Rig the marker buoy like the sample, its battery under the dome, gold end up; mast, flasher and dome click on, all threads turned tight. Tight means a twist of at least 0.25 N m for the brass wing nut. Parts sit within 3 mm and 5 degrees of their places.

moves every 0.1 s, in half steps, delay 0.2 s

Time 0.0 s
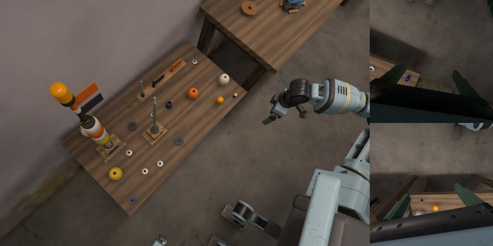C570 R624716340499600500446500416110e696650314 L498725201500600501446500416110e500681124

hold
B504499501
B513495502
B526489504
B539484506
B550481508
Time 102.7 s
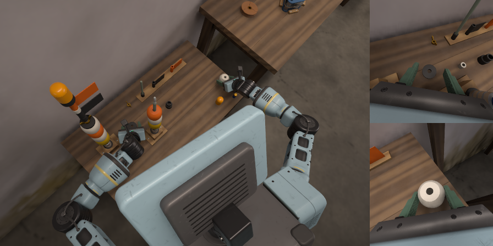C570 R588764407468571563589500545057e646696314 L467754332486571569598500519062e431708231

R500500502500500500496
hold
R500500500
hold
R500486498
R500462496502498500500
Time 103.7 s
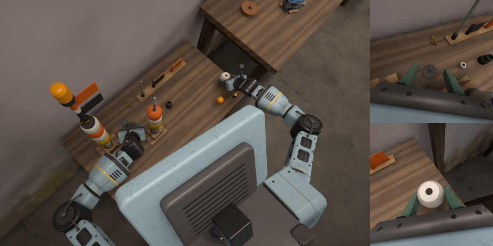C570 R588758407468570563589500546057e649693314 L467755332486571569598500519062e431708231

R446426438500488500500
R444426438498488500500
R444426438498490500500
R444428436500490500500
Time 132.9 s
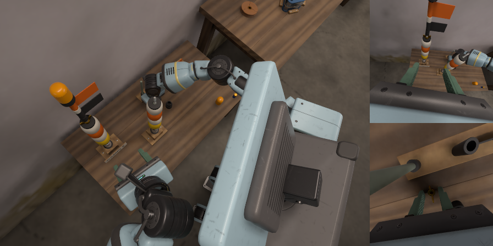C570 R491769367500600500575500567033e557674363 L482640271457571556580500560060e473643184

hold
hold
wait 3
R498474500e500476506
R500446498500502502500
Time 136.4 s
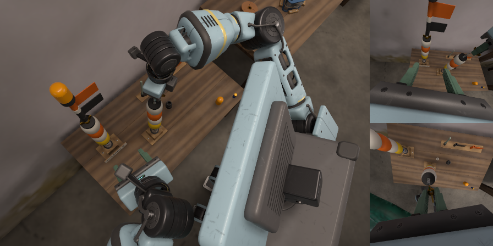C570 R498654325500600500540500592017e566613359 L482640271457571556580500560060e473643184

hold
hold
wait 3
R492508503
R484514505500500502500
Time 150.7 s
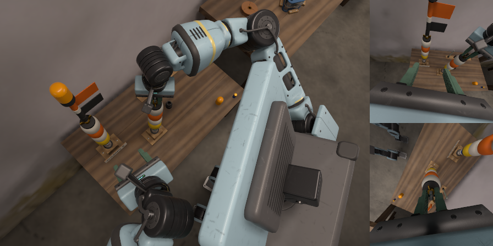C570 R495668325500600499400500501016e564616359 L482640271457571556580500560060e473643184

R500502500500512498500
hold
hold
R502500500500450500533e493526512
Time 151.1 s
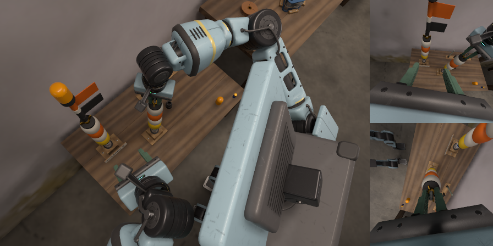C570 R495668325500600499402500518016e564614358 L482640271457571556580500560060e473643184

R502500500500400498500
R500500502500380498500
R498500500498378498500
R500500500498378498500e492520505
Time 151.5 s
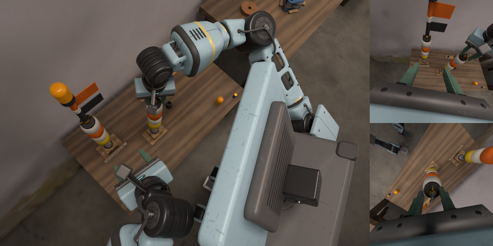C570 R495668325500600499404500472045e563618360 L482640271457571556580500560060e473643184

R500500500500380498500e496510502 L500500500
R500500500500384500500e498502500
R500500500500390498500
R500498500500390498500
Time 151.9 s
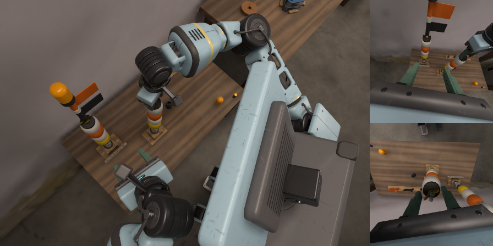C570 R495668325501600500461500408049e561622361 L482640271457571556580500560060e473643184

R500500500498384498500e496516504
R500502500498380498500
R500500500500378500500
R500500500500378500500e496514504
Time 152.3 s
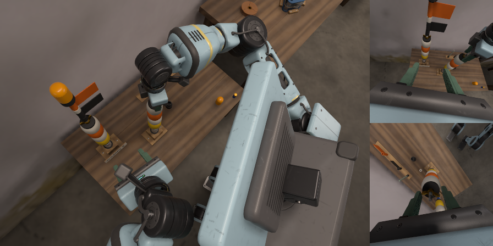C570 R495668325501600500543500410049e560625362 L481640271457571556580500560060e473643184

R500500500500380498460
R500500500500414498460
R500500500500462500461
R500500500500492500500
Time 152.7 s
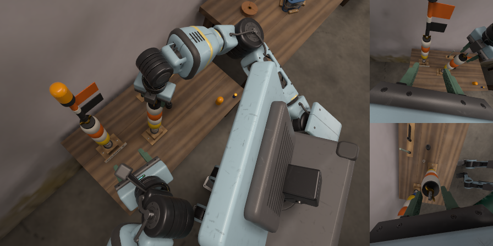C570 R495668325500600501597500474040e559629363 L482639271457571556580500560060e473643184

R500500500
hold
R500500500500502500500
R500500500500536500500e504488498
R500500500500584500500
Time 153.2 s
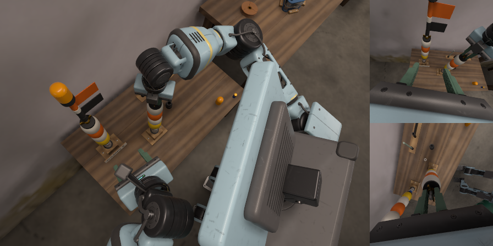C570 R495668325500600501598500482016e559630363 L482640271457571556580500560060e473643184

R500500500500614502500
R500500500500620502500e504484496
R500502500500622502500
R500502500502622502500e506482496
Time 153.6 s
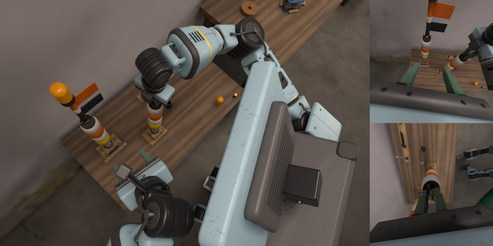C570 R495668325501600501584500446016e560628362 L482640271457571556580500560060e473643184

R502502500502622500500
R500502502502622500500e506480494
R500502502502622500500
R500502500502622502500e508478495
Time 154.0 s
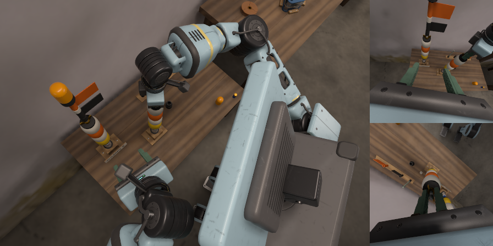C570 R495668325501600500499500400016e561624362 L482639271457571556580500560060e473643184

R500502500502622502500
R500502500502622500500e507478492
R500502500502622500500
R500502500502620500500e507476490
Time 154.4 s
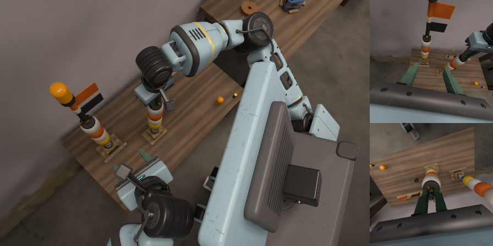C570 R495668325500600499421500439016e562620361 L482639271457571556580500560060e473643184

R500502500500586500500
R500502500500538500534
R500502500500474498500
R500502500500416498500e494514504
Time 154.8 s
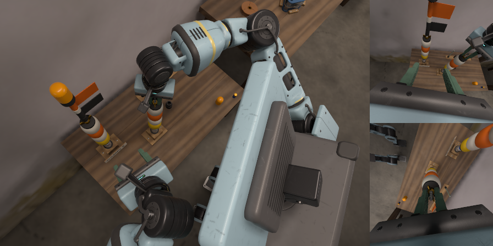C570 R495668325500600499400500509016e564615359 L482640271457571556580500560060e473643184

R500502500498384498500
R502502500498376498500
R500498500500378498500e494520506
R500498500500378498500
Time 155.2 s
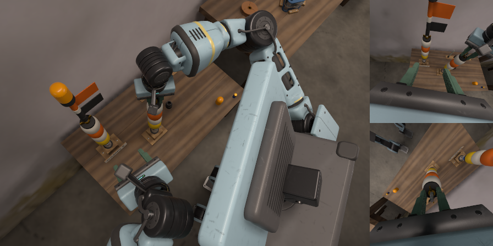C570 R495668325500600499405500468032e563618360 L482640271457571556580500560060e473643184

R500500500500378498500e494516504
R500500500498378498500
R500500500498378500500
R500500500498378500500e496518506
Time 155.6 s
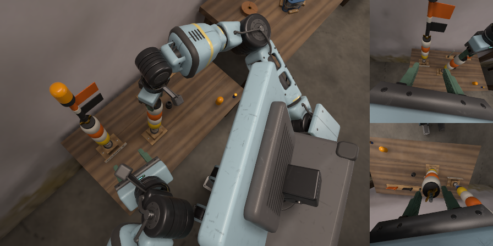C570 R495668325501600500466501406050e561622361 L482639271457571556580500560060e473643184

R500500502500378498500
R500500500500378498500e494514502
R498500500500378498500
R498500500500380500460e498514504
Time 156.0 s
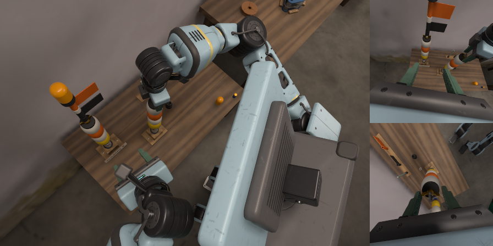C570 R495668325501600501553500415050e560627362 L482639271457571556580500560060e473643184

R500502500500414500460
R500500500500462500466
hold
R500500500
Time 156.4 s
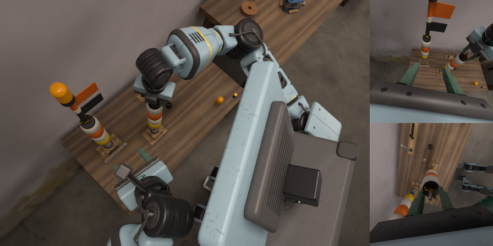C570 R495668325500600501598500479028e559630363 L482640271457571556580500560060e473643184

hold
R500500500500502500500
R500500500500536500500
R500500500500584500500e502486496
R500500500500614502500
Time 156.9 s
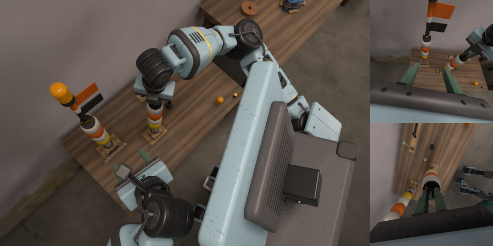C570 R495668325500600501598500482015e559630363 L482640271457571556580500560060e473643184

R500500500500620502500e506480496
R500500500502622502500
R500500500502622500500
R502500500502622500500e506484496
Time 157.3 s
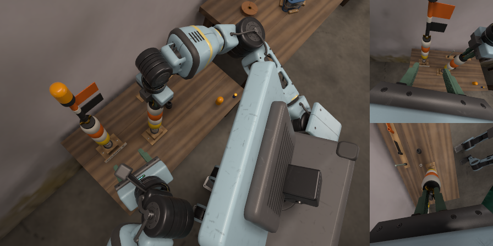C570 R495668325501600500561500421015e560627362 L482640271457571556580500560060e473643184

R502500500502622502500
R500500500502622502500e508476495
R500500502502622502500
R500500502502622500500e507478492
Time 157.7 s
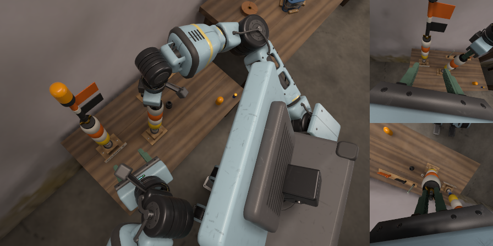C570 R495668325501600500487500401015e561623362 L481640271457571556580500560060e473643184

R500502500500622500500
R500502500502622500500e507476490
R500502500502620500500
R500502500502586500500
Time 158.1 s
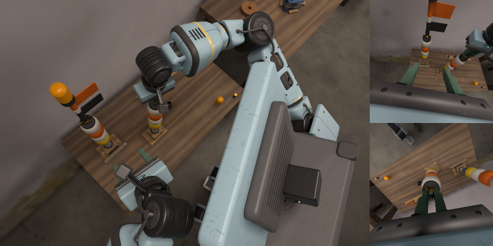C570 R495668325501600499409500458015e563619360 L482640271457571556580500560060e473643184

R500502500500538500500
hold
hold
R500500500500450500534e498506502
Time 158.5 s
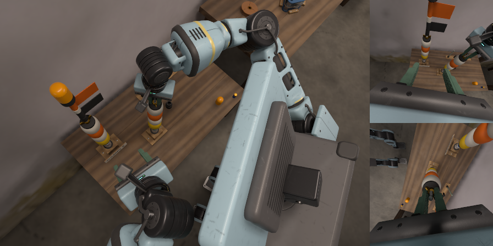C570 R495668325500600499401500517015e564616359 L482640271457571556580500560060e473643184

R500500500500400500500
R500500500500380498500e491522507
R500500500498378498500
R500500500498378498500e492520505
